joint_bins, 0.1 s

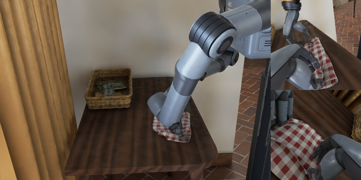R joints -11 19 -49 118 -11 -84 51, 345 -62 36, -29 1 -96, 96 -3 -29, 26, tips 17 26 123, 25 68 124, 6 68 124, -14 67 121. L joints 77 52 -132 95 -8 32 71, 355 106 40, -33 1 -94, 10 100 -2, 27, tips 17 -25 124, 26 -69 125, 6 -69 125, -15 -69 121. Torso joints 723. Base. Camera 538 1063 648, -1 -92 -40, -100 3 -4

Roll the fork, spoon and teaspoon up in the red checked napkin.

128 130 128 129 126 132 127 68 128 128 128 128 128 128 128 128 128 128 128 128 130 132 128 132 126 123 128 72 128 128 128 128 128 128 128 128 128 128 128 128 128 128 128 128
